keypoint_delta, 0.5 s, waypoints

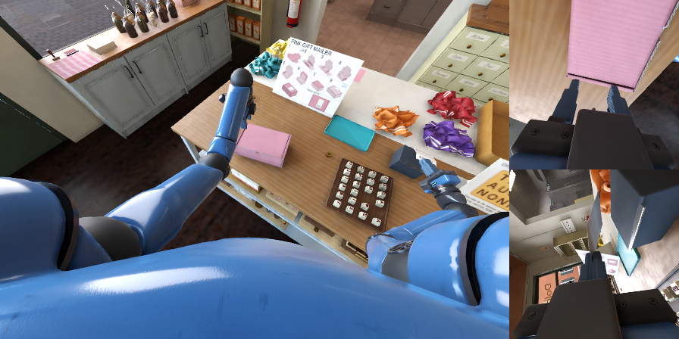R 702 598 363, 7 13 99, -9 99 -12, 0. L -40 588 580, 2 99 11, -32 11 -94, 47. Base. Camera 746, 0 88 48, 100 0 0

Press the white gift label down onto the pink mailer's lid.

R318493539496511499497502499 L500500500 B500500500
